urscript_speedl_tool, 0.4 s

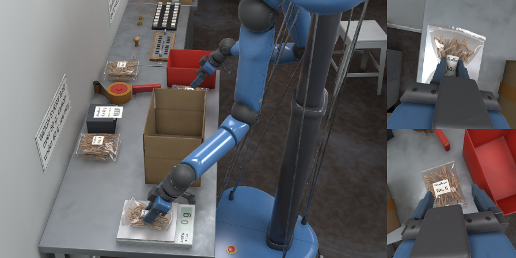R 41 1197 1771, -55 82 15, 26 -1 97, 94. L -121 1243 1034, -50 87 4, 8 0 100, 28. Base. Camera 2112, 1 64 77, 100 -2 0

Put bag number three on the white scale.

speedl(in_tool([0.000, 0.000, 0.000, 0.00, 0.00, 0.00]), a=5) # right
rq_move(0) # right
speedl(in_tool([0.000, 0.000, 0.000, 0.00, 0.00, 0.00]), a=5) # left
rq_move(77) # left
set_base([0.000, 0.000, 0.000])
